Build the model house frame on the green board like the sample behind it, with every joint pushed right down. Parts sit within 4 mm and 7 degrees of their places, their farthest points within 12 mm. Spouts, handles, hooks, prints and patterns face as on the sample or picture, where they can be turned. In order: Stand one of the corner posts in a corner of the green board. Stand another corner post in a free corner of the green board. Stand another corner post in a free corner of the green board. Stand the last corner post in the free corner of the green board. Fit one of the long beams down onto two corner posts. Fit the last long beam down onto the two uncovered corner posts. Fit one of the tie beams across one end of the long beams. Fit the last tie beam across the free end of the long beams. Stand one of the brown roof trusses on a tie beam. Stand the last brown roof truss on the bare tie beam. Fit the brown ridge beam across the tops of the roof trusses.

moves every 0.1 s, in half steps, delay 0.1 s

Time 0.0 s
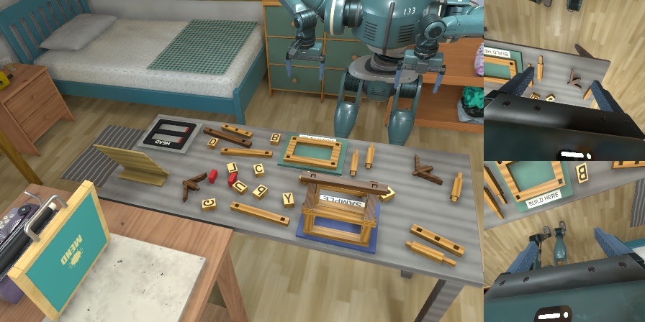C545 R535690541501600500408500538110e509618610 L622689505500600500593500463110e697638505

hold
B503499500
B511495500
B522490500
B533485500
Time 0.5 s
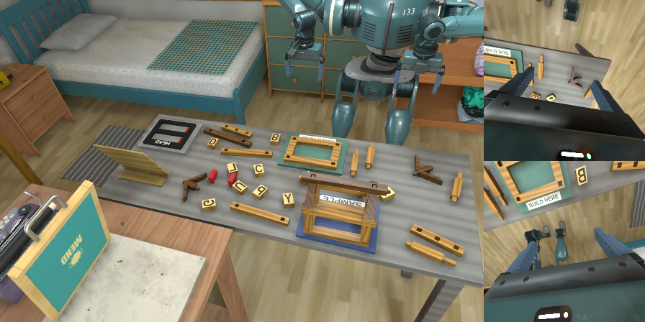C545 R532689538500600500408500538110e506618607 L619688502500600500593500463110e693638501

B542481500
B549477500
B555475500
B558474500
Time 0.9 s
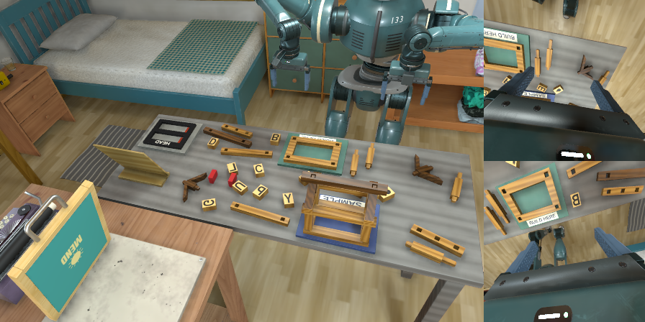C545 R515690523501600500408500538110e489618591 L602689486500600500593500463110e677638486

B559473500
B557474500
B553476500
B548478500
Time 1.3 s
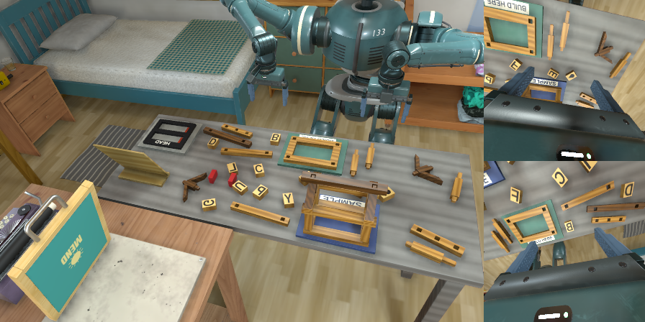C545 R494690503501600501408501538110e469618572 L582689467500600501593500463110e657638467

B541481500
B532485500
B522490500
B511495500
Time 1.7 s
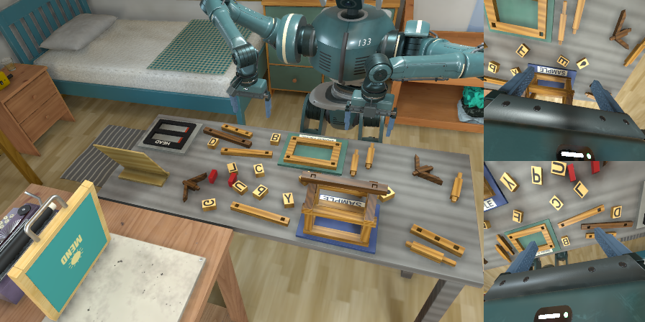C545 R482690492501600501408501538110e457618561 L570689455500600501593500463110e644638456

hold
hold
hold
hold
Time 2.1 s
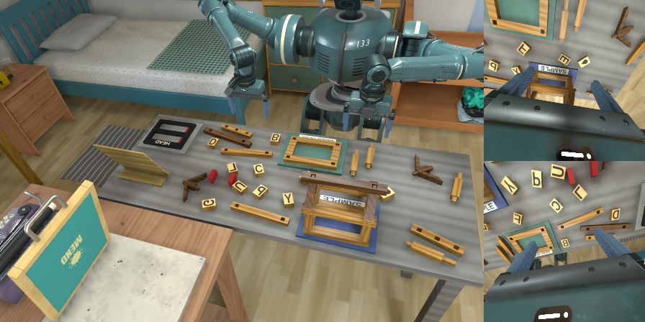C545 R482690492501600500408500538110e457618561 L570689455500600500593500463110e644638455

hold
hold
R500500502500502500500
R499504510500508500500 L501494506500498500500
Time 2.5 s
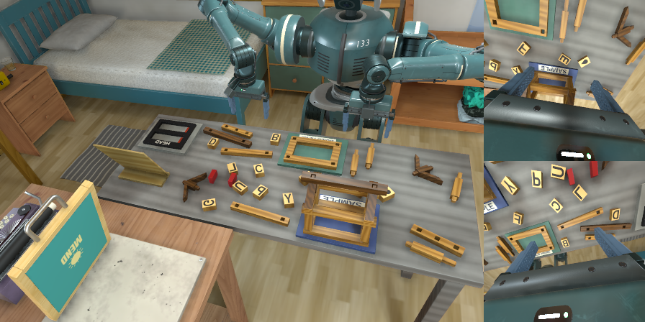C545 R482690492501600500408500539110e456618561 L569689455500600500593500463110e644638455

R495506522500518500500 L502494514
R493510535500530500500 L505520527500496500500
R492514549500538500500 L507554539
R488516559500548500500 L508580549500498500500
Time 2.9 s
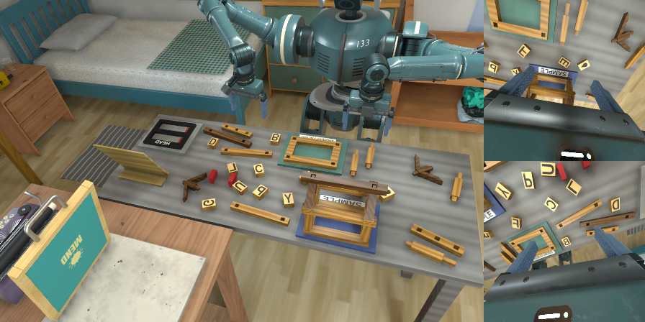C545 R481692499501600500418500557110e455620568 L570694461500600500594500465110e645640455

R488518565500554500500 L507592555500498500460
R487520569500556500500 L509596556502498500460e495532489
R485520571500556500500 L509596556502498500460e489530489
R483522570500558500500 L509596554500496500460
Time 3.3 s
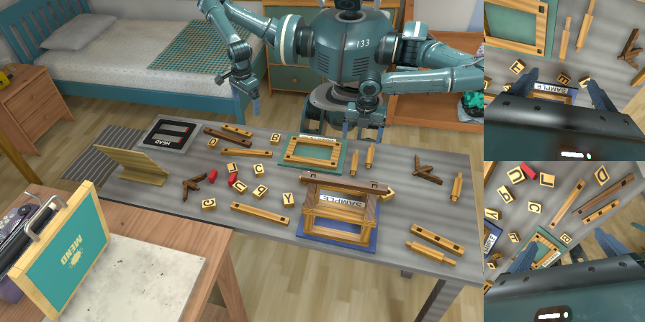C545 R478696514501600499448501585110e452627584 L572714473500600501594500467085e643647453

R479526566502556500500 L508592551500496500460
R473528555502550500500 L505576539500498500460
R468530544502544500500e499556554 L505560525
R463536540502540500500e520502549 L504550519
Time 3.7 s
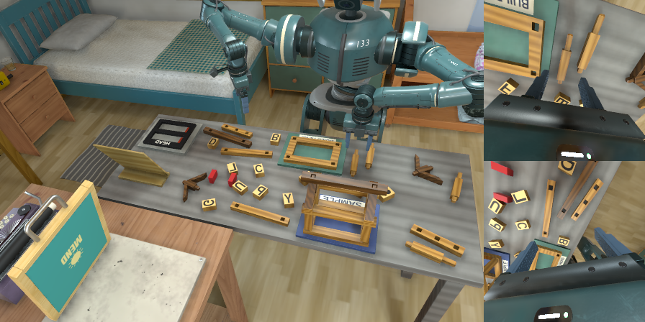C545 R472702526501600499484501599110e450642598 L574731481501600500595499468049e638656450

R454548544502540502500e536460547 L502542512
R446560547502540502500 L501534506502498500500
R439572536500534500500 L500524502
R438570512500530500500 L500514502
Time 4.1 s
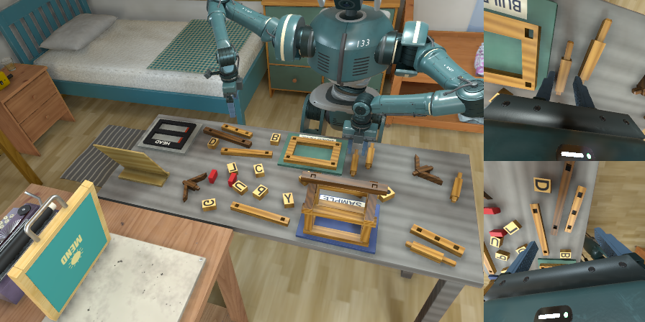C545 R461715535500600499512500599110e456635606 L574739483500600501595500469036e637661449

R445544473502532500500 L500506500
R459514440502534500500
R481488429500530502500
R500474436500522502500
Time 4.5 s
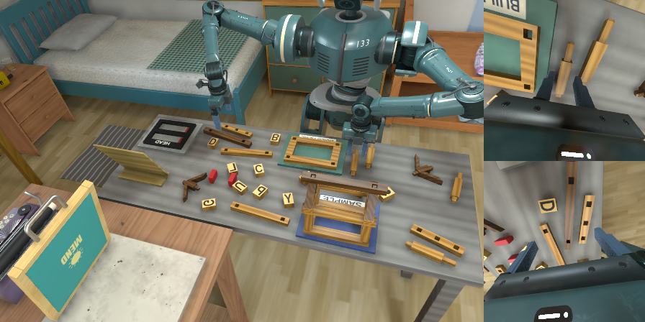C545 R452719524500600500535500594110e448650598 L574740483500600501595500469036e637661449

R506472450500516500500 L500500500
R503480464500512500500
R501488478500508500500
R504492488
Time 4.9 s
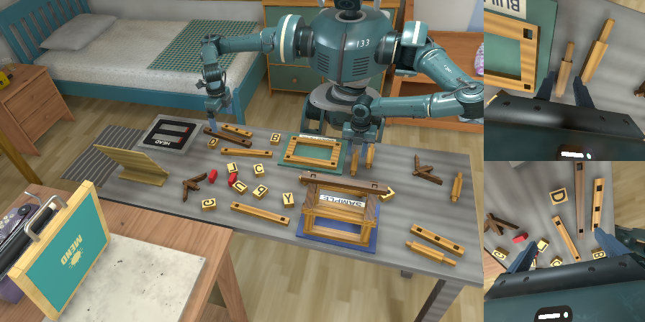C545 R453714516500600500545500589110e444676589 L574740483501600501595500469036e636661449

R503496494
R500500498500500500500e499492496
R500500500
hold
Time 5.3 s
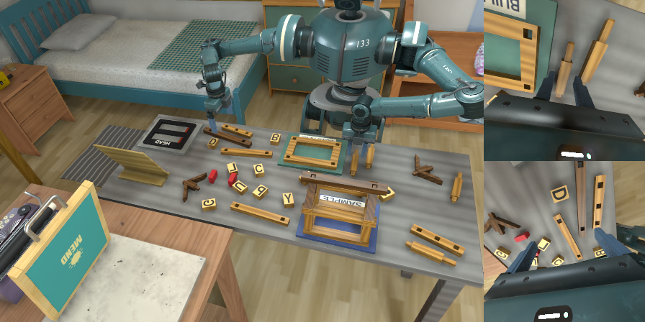C545 R453714515500600500545500589110e444676588 L574740483501600501595500469036e636661449

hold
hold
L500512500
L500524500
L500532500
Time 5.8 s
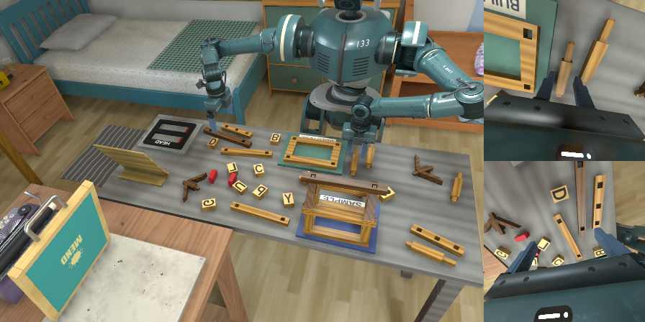C545 R453714515500600500545500589110e444676588 L574742483501600501595500469036e636663449

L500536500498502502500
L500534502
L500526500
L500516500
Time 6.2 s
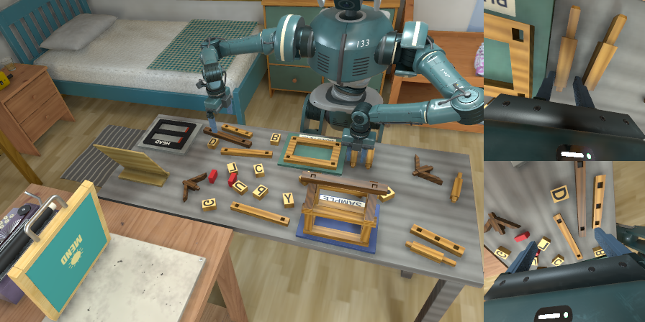C545 R453714515500600500545500589110e444676588 L574749483500600500595500468036e635667449

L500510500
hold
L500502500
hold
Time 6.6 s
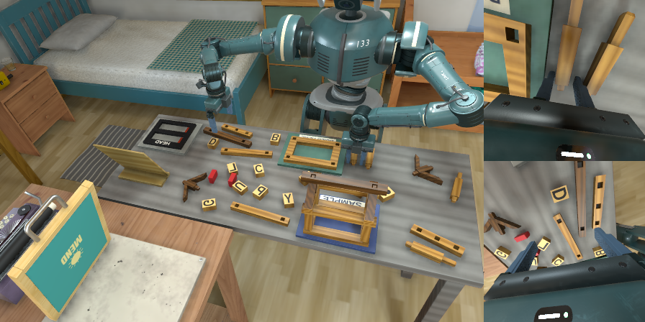C545 R453714515500600500545500589110e444676588 L574751483500600500595500468036e635668449

hold
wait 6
L500488500e502486498
L500472500e500478500
L498454498e508470499
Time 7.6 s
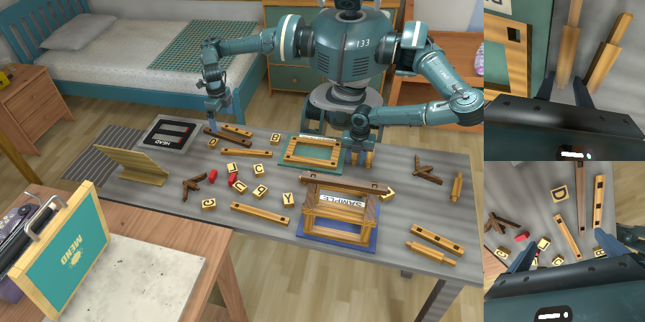C545 R453714515500600500545500589110e444676588 L574748483500600500595500468036e635666449

L497440494e508462503
L488432482
L477432473
L470446464
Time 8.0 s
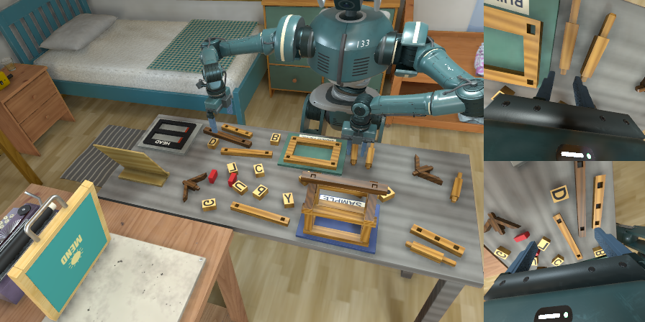C545 R453714515500600500545500589110e444676588 L571734480500600500595500468036e637657450

L468464464
L474484468
L481498477
L490502487
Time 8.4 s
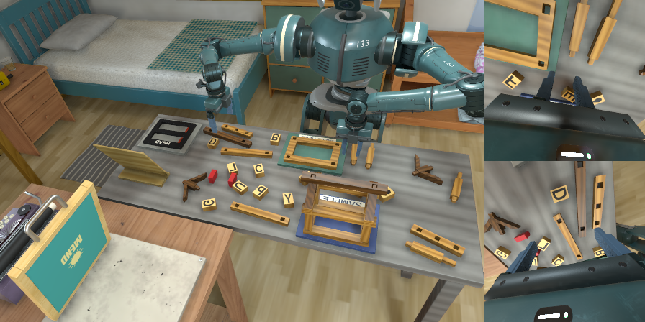C545 R453714515500600500545500589110e444676588 L566729473500600500595500468036e634655449

L495498493
L498496498
hold
hold
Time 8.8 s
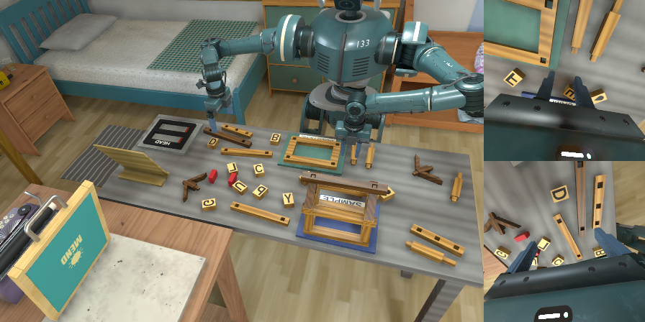C545 R453714515500600500545500589110e444676588 L565729472500600500595500468036e634655449

hold
B496501500
B485503500
B469506501
L501498504 B456508501
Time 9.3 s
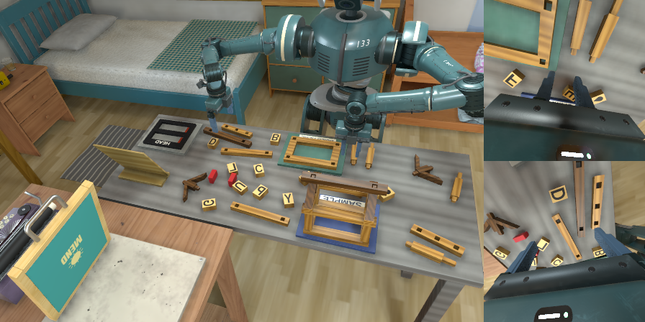C545 R455714518501600500545499589110e448676593 L567729475500600501595500468036e638655455

B448510501
B446510501
B450509501
B459508501
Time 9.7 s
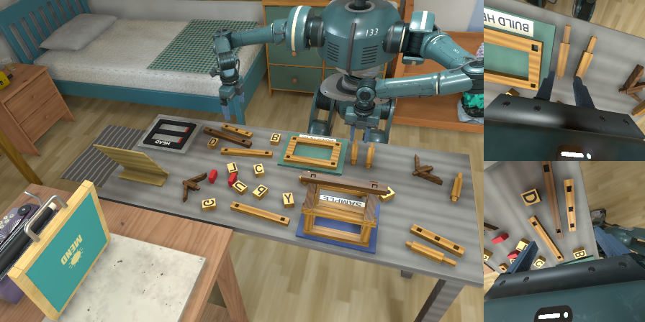C545 R468714538500600500545500589110e460676612 L580729495500600500595500469036e650655475

R498502498 B473505500
B488502500
hold
hold
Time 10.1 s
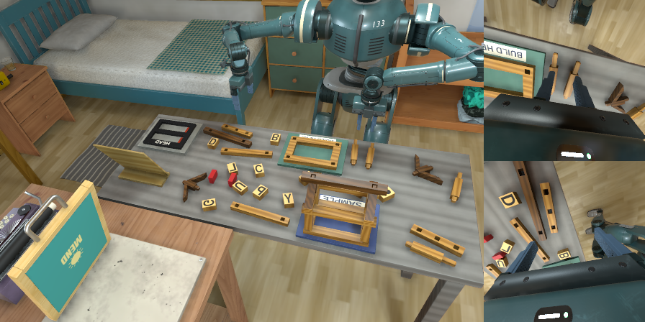C545 R474714547500600500545500589110e464676619 L586729504500600500595500469036e655655481

hold
hold
hold
hold
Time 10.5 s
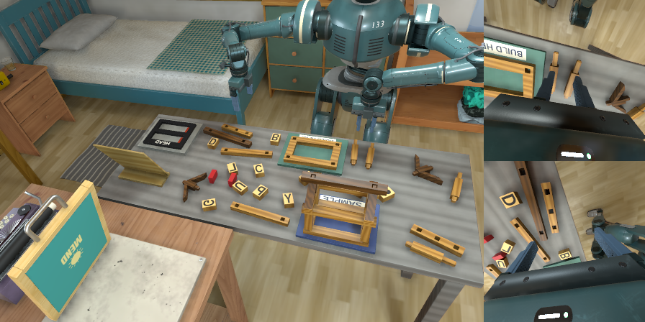C545 R473714546500600500545500589110e464676618 L585729503500600500595500469036e654655481

L505490495496500501500
L510482485490502503500
L518496472479504507500
L525518463473504509500
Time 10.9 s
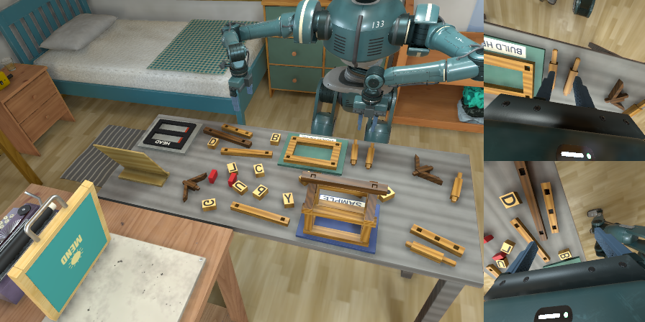C545 R473714546500600500545500589110e464676618 L587727501498600494595500468036e658653482

L522538467475504509500
L515548474481504508500
L508544483487502504500
L503534490
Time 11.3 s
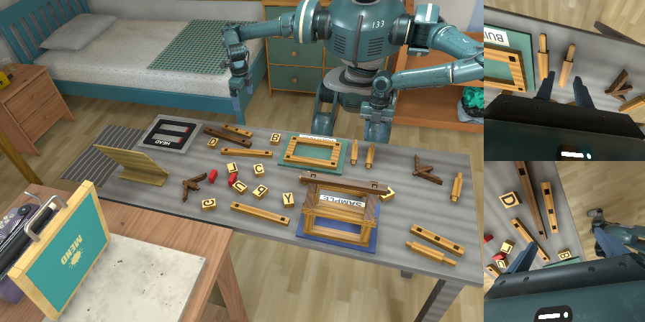C545 R473714546500600500545500589110e464676618 L591735494492597478594500465036e662658482

L501522496
L500512498
hold
L500502500
